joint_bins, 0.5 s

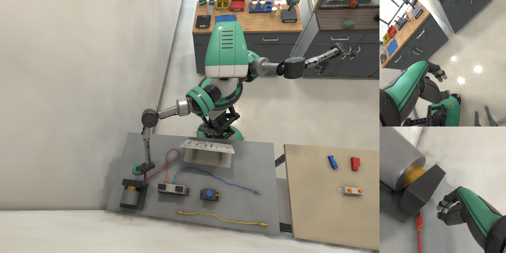R joints 69 117 -118 83 57 -56 122, -11 -787 60, -7 -8 -99, -66 -75 10, 0, tips 15 38 124, 24 54 125, 6 53 125, -10 40 65, -21 38 59. L joints 124 -2 104 92 -138 -66 52, 320 597 322, 20 -24 -95, 61 -72 31, 29, tips 15 -25 125, 24 -69 126, 7 -69 126, -10 -40 66, -21 -39 59. Torso joints 366. Base. Camera 500 -535 1355, -39 18 -90, 62 77 -11

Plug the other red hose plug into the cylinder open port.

137 114 134 107 167 91 145 85 128 120 128 128 136 128 128 136 128 128 128 128 128 128 128 128 128 128 128 128 128 128 77 128 128 128 128 128 128 128 128 128 128 128 128 128 128 128 128 128 128 128
